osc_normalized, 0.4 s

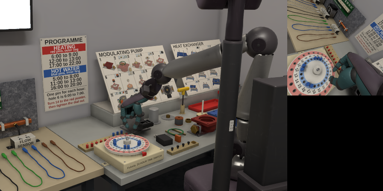R 330 304 107, -1 -1 -100, 64 77 -1, 6, tips 15 31 124, 16 62 126, 6 42 70, -10 40 65, -22 40 59. Base. Camera -823 703 585, 89 -35 -28, -36 -93 1

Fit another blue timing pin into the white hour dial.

[0.529, 0.114, -0.033, 0.002, -0.008, -0.126, 0.87, 0.000, 0.000, 0.000, 0.000, 0.000, 0.000, 0.001, 0.002, 0.015, 0.000, -0.001, 0.006, 0.004, -0.007, 0.004, 0.000, 0.000, 0.000]
